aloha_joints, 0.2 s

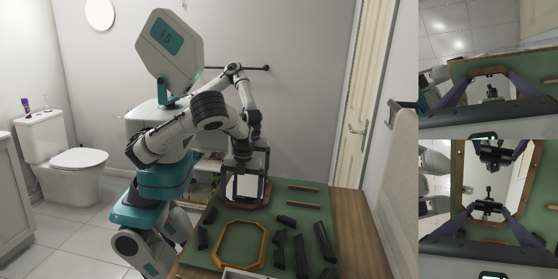R joints 129 23 -127 119 -64 59 -5, 358 -99 43, -1 -1 -100, 99 -13 -1, 121. L joints 128 25 -128 115 -65 61 -26, 386 115 42, 0 1 -100, 99 -13 0, 121. Torso joints 272. Base. Camera 406 -1039 642, -16 92 -36, 99 17 -1
[2.229, 0.439, -2.241, 2.015, -1.127, 1.056, -0.447, 0.94, 2.252, 0.398, -2.216, 2.083, -1.114, 1.034, -0.096, 0.94, 0.272, 0.000, 0.000, 0.000]

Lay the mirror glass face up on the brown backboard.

[2.224, 0.446, -2.225, 2.011, -1.111, 1.040, -0.454, 0.97, 2.254, 0.406, -2.208, 2.092, -1.125, 0.998, -0.085, 0.97, 0.272, 0.000, 0.000, 0.000]
